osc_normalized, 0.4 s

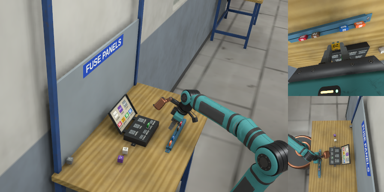R 302 -373 943, 30 -15 -94, 41 91 -1, 26. Camera 617 1121 2108, -8 -83 -55, -100 4 9

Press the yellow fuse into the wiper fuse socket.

[0.554, 0.024, 0.013, 0.000, 0.000, 0.000, 1.00]
